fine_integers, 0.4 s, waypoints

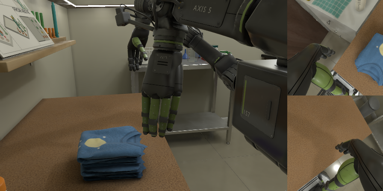R 414 -317 1052, -11 45 -89, 39 -80 -45, 96, tips 15 -12 123, 21 106 124, 4 106 126, -13 107 122, -27 102 103. L 424 104 1009, -8 -45 -89, -37 -81 45, 96, tips 15 12 123, 21 -104 125, 4 -106 125, -13 -106 121, -28 -103 103. Base. Camera 506 573 1187, -12 -95 -29, -99 13 -2
41437,-31657,105153,-26018,-5656,185,9600,1482,-1196,12298,2114,10596,12413,355,10645,12582,-1281,10709,12177,-2743,10245,10326,42363,10408,100860,26120,-5254,147,9600,1522,1184,12292,2122,-10415,12476,382,-10640,12497,-1283,-10620,12138,-2751,-10318,10286,0,0,0

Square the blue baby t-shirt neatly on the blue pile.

done
